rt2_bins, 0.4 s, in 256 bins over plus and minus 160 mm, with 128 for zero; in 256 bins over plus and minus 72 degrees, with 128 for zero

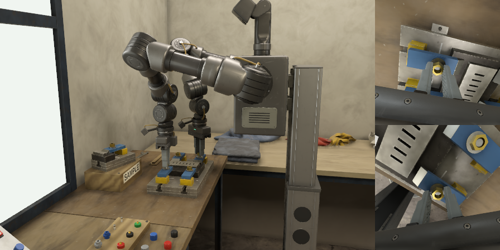R 318 -99 104, 0 0 -100, 75 -66 0, 25. L 417 82 102, 1 0 -100, 0 -100 0, 18. Base. Camera -5 1362 542, 24 -95 -21, -97 -25 -1

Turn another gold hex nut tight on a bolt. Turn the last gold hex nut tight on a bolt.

0 128 128 128 128 128 138 186 128 128 128 128 128 138 186 128 128 128
